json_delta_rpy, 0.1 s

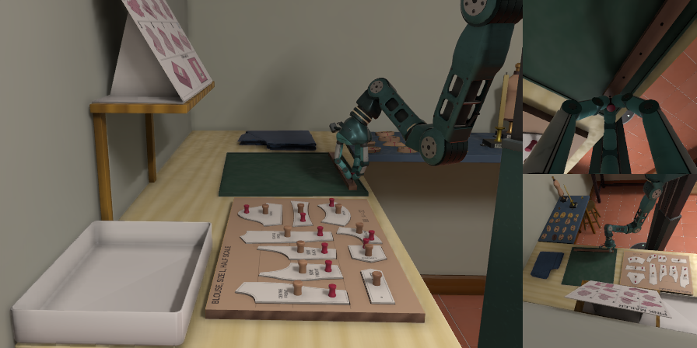R 459 46 50, 0 0 -100, -43 -90 0, 6, tips 0 -10 152, 11 6 152, -10 6 151. Base. Camera -716 971 455, 85 -46 -27, -47 -88 0

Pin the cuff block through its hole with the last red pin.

{"arm": {"position": {"x": -8.2, "y": 7.3, "z": 13.1}, "rotation": {"roll": 0.0, "pitch": -0.1, "yaw": 1.1}, "grip": 0.00}}
